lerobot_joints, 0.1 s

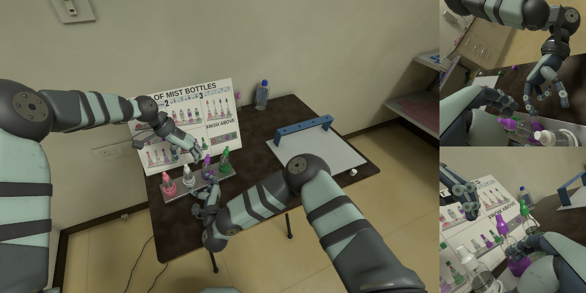R joints 84 -1 47 103 16 94 49, 489 74 74, 66 71 -24, 73 -68 0, 56, tips 12 5 104, 20 73 105, 5 74 105, -8 34 55. L joints 125 13 12 80 -30 -50 -81, 527 110 163, 0 1 -100, 18 98 1, 52, tips 13 -7 105, 20 -72 105, 5 -72 105, -9 -34 55. Torso joints 665. Base. Head 0 48. Camera 134 2 661, 67 0 -75, 0 -100 0
{"right_j1.pos": 84.4, "right_j2.pos": -1.3, "right_j3.pos": 47.0, "right_j4.pos": 103.4, "right_j5.pos": 16.1, "right_j6.pos": 94.3, "right_j7.pos": 49.0, "right_grip.pos": 69, "right_thumb_x.pos": 12.4, "right_thumb_y.pos": 5.1, "right_thumb_z.pos": 104.4, "right_index_x.pos": 20.1, "right_index_y.pos": 73.5, "right_index_z.pos": 105.4, "right_middle_x.pos": 5.3, "right_middle_y.pos": 73.8, "right_middle_z.pos": 105.2, "right_ring_x.pos": -8.1, "right_ring_y.pos": 33.6, "right_ring_z.pos": 55.5, "left_j1.pos": 124.7, "left_j2.pos": 12.9, "left_j3.pos": 11.9, "left_j4.pos": 80.2, "left_j5.pos": -29.5, "left_j6.pos": -50.0, "left_j7.pos": -80.9, "left_grip.pos": 65, "left_thumb_x.pos": 12.7, "left_thumb_y.pos": -6.6, "left_thumb_z.pos": 104.7, "left_index_x.pos": 20.1, "left_index_y.pos": -71.8, "left_index_z.pos": 105.3, "left_middle_x.pos": 5.2, "left_middle_y.pos": -71.6, "left_middle_z.pos": 105.3, "left_ring_x.pos": -8.9, "left_ring_y.pos": -34.2, "left_ring_z.pos": 55.3, "t1.pos": 665.3, "forward.pos": 0.0, "left.pos": 0.0, "turn_left.pos": 0.0, "pan.pos": 0.0, "tilt.pos": 48.0}

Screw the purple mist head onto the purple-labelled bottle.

{"right_j1.pos": 84.4, "right_j2.pos": -1.3, "right_j3.pos": 47.0, "right_j4.pos": 103.3, "right_j5.pos": 16.1, "right_j6.pos": 94.3, "right_j7.pos": 48.9, "right_grip.pos": 69, "right_thumb_x.pos": 12.6, "right_thumb_y.pos": 4.4, "right_thumb_z.pos": 104.4, "right_index_x.pos": 19.9, "right_index_y.pos": 73.8, "right_index_z.pos": 105.1, "right_middle_x.pos": 5.2, "right_middle_y.pos": 74.5, "right_middle_z.pos": 105.1, "right_ring_x.pos": -8.2, "right_ring_y.pos": 33.5, "right_ring_z.pos": 54.9, "left_j1.pos": 132.9, "left_j2.pos": 14.3, "left_j3.pos": 10.9, "left_j4.pos": 93.2, "left_j5.pos": -22.0, "left_j6.pos": -32.5, "left_j7.pos": -69.2, "left_grip.pos": 65, "left_thumb_x.pos": 12.6, "left_thumb_y.pos": -7.2, "left_thumb_z.pos": 104.6, "left_index_x.pos": 20.7, "left_index_y.pos": -71.7, "left_index_z.pos": 105.3, "left_middle_x.pos": 5.1, "left_middle_y.pos": -72.0, "left_middle_z.pos": 105.3, "left_ring_x.pos": -8.9, "left_ring_y.pos": -34.4, "left_ring_z.pos": 54.9, "t1.pos": 665.3, "forward.pos": 0.0, "left.pos": 0.1, "turn_left.pos": 0.0, "pan.pos": 0.0, "tilt.pos": 48.0}
